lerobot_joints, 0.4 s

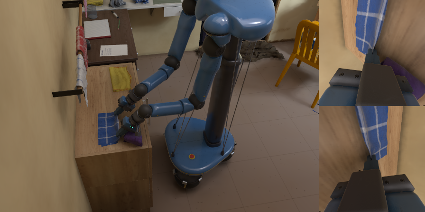R joints -44 25 72 -32 -66 -41, 599 133 829, 69 0 -73, 73 0 69, 2. L joints 13 3 101 10 -62 -104, 600 301 828, 69 0 -72, -72 0 -69, 2. Torso joints 641. Base. Camera 578 1391 2124, -13 -70 -71, -98 18 1
{"right_j1.pos": -43.6, "right_j2.pos": 24.9, "right_j3.pos": 71.7, "right_j4.pos": -31.5, "right_j5.pos": -65.9, "right_j6.pos": -40.9, "right_grip.pos": 2, "left_j1.pos": 13.2, "left_j2.pos": 3.5, "left_j3.pos": 101.3, "left_j4.pos": 10.3, "left_j5.pos": -62.3, "left_j6.pos": -104.5, "left_grip.pos": 2, "t1.pos": 641.2, "forward.pos": 0.0, "left.pos": 0.0, "turn_left.pos": 0.0}

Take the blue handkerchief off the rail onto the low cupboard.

{"right_j1.pos": -44.2, "right_j2.pos": 23.9, "right_j3.pos": 72.2, "right_j4.pos": -32.5, "right_j5.pos": -65.5, "right_j6.pos": -40.0, "right_grip.pos": 0, "left_j1.pos": 13.4, "left_j2.pos": 2.5, "left_j3.pos": 101.4, "left_j4.pos": 10.8, "left_j5.pos": -60.9, "left_j6.pos": -105.0, "left_grip.pos": 0, "t1.pos": 641.2, "forward.pos": -0.2, "left.pos": 0.0, "turn_left.pos": 0.0}
